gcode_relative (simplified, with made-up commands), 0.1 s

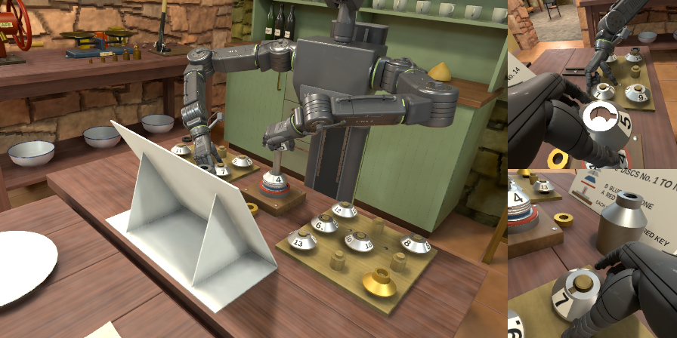R 459 -201 794, -22 48 -85, 91 42 0, 59, tips 12 -9 104, 13 88 104, 6 37 62, -8 34 55, -18 33 50. L 465 7 938, -50 -18 -85, -34 94 0, 45, tips 13 0 105, 13 -78 106, 5 -38 53, -8 -35 47, -18 -35 43. Base. Camera 1342 441 1346, -78 -45 -45, -53 84 8

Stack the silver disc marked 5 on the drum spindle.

T1 G91 G1 X0.0 Y0.0 Z0.0 A0.0 B0.0 C0.0 S58.4
T2 G91 G1 X0.0 Y0.0 Z0.0 A0.0 B0.0 C0.0 S29.9
